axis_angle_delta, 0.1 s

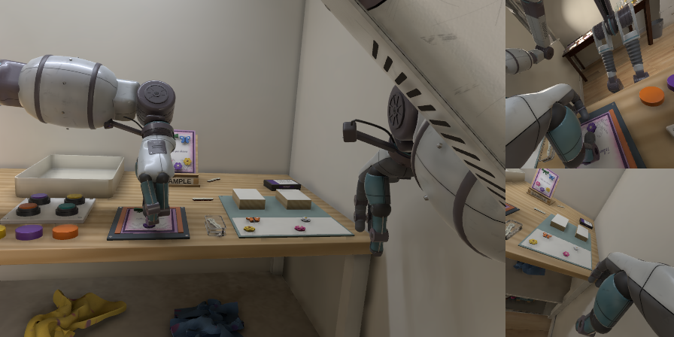R 536 -425 52, 1 0 -100, 99 12 1, 79, tips 22 8 153, 30 108 154, 6 108 154. L 529 -11 15, -2 -2 -100, 83 56 -2, 16, tips 24 -33 133, 26 -84 135, 9 -55 92. Base. Camera -132 -341 279, 96 20 -20, 21 -97 7

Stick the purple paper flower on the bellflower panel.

right position: 0.0 0.0 0.0; gripper: 8.0; thumb: 0.0 -0.1 0.0; index: 0.0 0.1 0.0; middle: 0.0 0.0 0.0
left position: 1.2 0.8 -0.5; rotation: 0.36 0.93 0.04 0.1; gripper: 1.6; thumb: 0.0 0.0 0.0; index: 0.0 0.0 0.0; middle: 0.0 0.0 0.0
